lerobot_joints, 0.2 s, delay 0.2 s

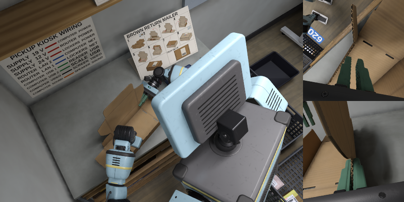R joints 55 29 -43 52 125 -71 80, 549 -163 852, 10 96 -27, 99 -10 -1, 3. L joints 68 22 -62 103 61 -100 -12, 428 62 905, -1 -13 -99, 98 18 -3, 11. Torso joints 483. Base. Camera 67 326 2134, 30 -37 -88, -84 -53 -6
{"right_j1.pos": 54.9, "right_j2.pos": 28.8, "right_j3.pos": -43.3, "right_j4.pos": 52.0, "right_j5.pos": 125.5, "right_j6.pos": -70.8, "right_j7.pos": 79.8, "right_grip.pos": 2, "left_j1.pos": 67.6, "left_j2.pos": 22.4, "left_j3.pos": -62.4, "left_j4.pos": 103.0, "left_j5.pos": 60.6, "left_j6.pos": -99.8, "left_j7.pos": -12.0, "left_grip.pos": 10, "t1.pos": 483.2, "forward.pos": 0.0, "left.pos": 0.0, "turn_left.pos": 0.0}

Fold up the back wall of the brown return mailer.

{"right_j1.pos": 55.0, "right_j2.pos": 28.5, "right_j3.pos": -43.4, "right_j4.pos": 51.2, "right_j5.pos": 125.0, "right_j6.pos": -70.3, "right_j7.pos": 78.8, "right_grip.pos": 0, "left_j1.pos": 61.8, "left_j2.pos": 29.8, "left_j3.pos": -48.5, "left_j4.pos": 98.3, "left_j5.pos": 69.7, "left_j6.pos": -93.9, "left_j7.pos": -1.8, "left_grip.pos": 3, "t1.pos": 482.6, "forward.pos": 0.0, "left.pos": -0.1, "turn_left.pos": 0.0}
